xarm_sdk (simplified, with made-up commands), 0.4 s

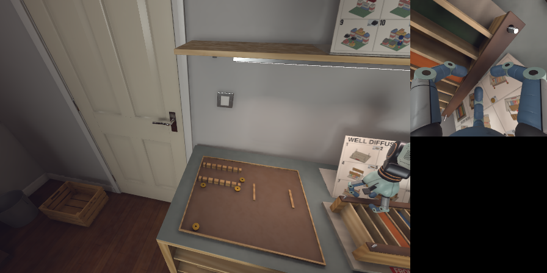R 564 -319 967, 2 -6 -100, 99 10 1, 46, tips 0 -31 132, 27 16 132, -26 15 132. Base. Camera 55 229 1573, 78 18 -60, 22 -98 0
arm.set_servo_cartesian([564.4, -319.3, 967.4, 179.4, 3.5, 95.8])
arm.set_gripper_position(272)
arm.move_thumb(0.0, -30.8, 132.4)
arm.move_index(27.2, 15.5, 132.5)
arm.move_middle(-26.0, 15.1, 132.1)
base.move(0.0, 0.0, 0.0)

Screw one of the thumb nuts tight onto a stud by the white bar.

arm.set_servo_cartesian([564.4, -319.3, 1000.5, 179.3, 3.5, 95.8])
arm.set_gripper_position(267)
arm.move_thumb(0.0, -30.2, 132.5)
arm.move_index(26.6, 15.3, 132.6)
arm.move_middle(-26.1, 15.0, 132.0)
